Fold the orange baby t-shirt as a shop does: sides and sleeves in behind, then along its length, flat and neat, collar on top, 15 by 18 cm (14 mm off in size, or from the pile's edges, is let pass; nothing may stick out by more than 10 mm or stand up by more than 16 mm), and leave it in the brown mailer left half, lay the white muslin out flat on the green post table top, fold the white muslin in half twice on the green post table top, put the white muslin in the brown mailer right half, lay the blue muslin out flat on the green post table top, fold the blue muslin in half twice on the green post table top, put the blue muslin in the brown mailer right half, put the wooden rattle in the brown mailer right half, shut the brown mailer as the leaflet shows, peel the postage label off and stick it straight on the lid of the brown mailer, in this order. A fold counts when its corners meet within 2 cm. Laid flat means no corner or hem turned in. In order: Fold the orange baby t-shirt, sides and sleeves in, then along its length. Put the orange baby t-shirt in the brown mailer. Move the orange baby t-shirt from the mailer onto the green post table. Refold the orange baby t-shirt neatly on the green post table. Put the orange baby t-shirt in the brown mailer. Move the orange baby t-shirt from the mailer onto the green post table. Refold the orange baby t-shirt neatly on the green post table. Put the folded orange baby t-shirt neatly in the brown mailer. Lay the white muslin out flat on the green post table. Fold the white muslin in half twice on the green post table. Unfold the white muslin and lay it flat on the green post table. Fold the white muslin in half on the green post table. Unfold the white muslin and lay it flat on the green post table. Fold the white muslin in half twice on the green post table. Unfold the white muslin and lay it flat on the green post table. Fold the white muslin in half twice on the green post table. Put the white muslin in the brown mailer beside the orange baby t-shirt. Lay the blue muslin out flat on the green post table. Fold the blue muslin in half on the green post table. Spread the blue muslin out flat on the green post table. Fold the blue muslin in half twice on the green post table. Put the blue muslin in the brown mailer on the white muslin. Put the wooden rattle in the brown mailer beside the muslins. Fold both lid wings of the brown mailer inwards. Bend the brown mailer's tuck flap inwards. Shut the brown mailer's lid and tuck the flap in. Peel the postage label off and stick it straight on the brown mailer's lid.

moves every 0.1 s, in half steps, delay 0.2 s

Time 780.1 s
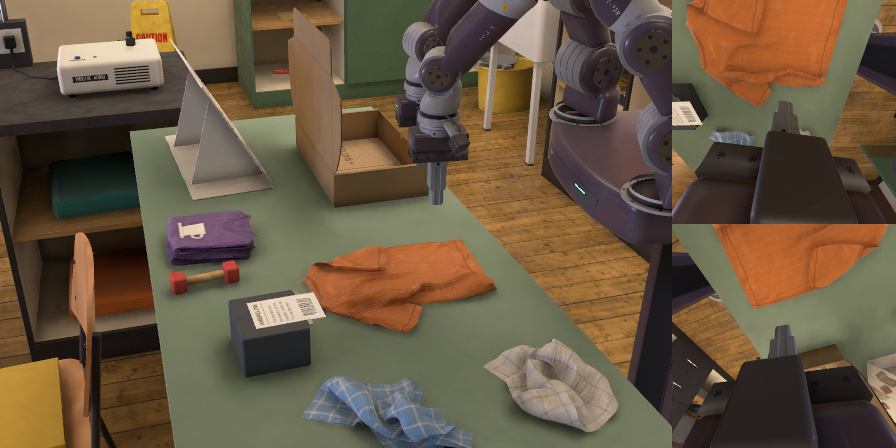C528 R541660612501600500400501491000e589555630 L544659570501600500600499509000e593555560

hold
hold
hold
hold
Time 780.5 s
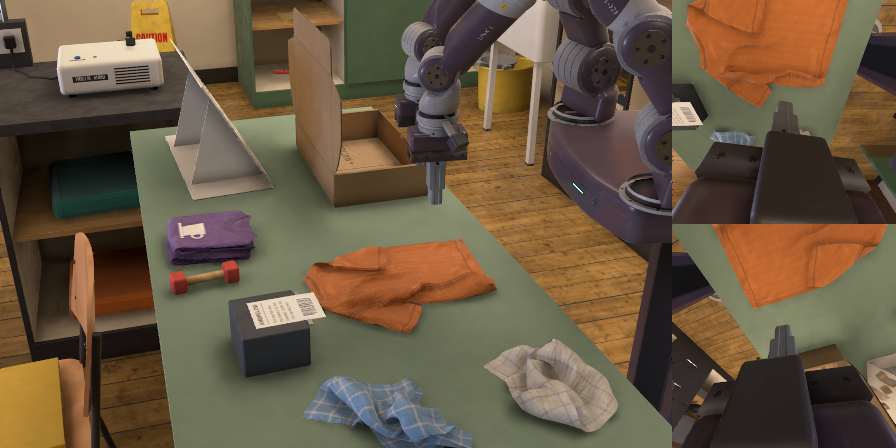C528 R542660612500600500400500491000e589555630 L545659570501600500600499509000e593555560

hold
R506502501500504500500 L498502502500494500500
R509504504500508500510 L494506503500488500510
R509508506500512500507 L488510502500482500507
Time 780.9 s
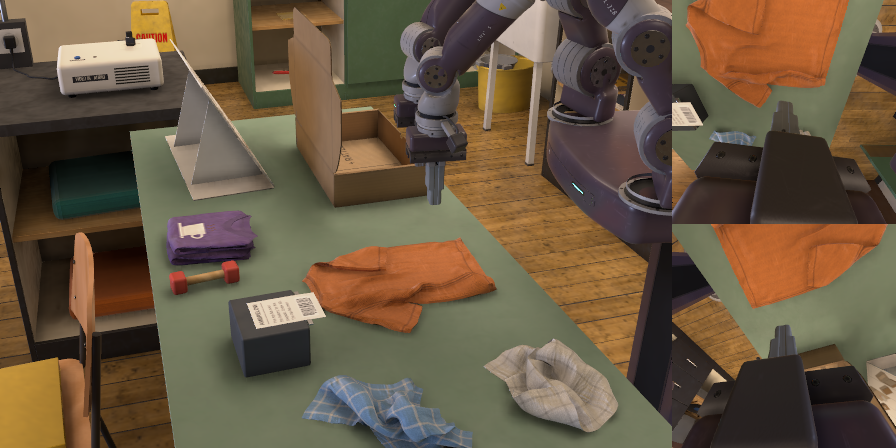C528 R542660612501600500400501492000e589555630 L544659570501600500599499511000e593555560

R510512508500516500508 L483512505500478500505
R512514510500518500500 L481514506500474500500
R514514510500520500503 L479514506498470502504
R516512511500520502500 L478516504498470502500
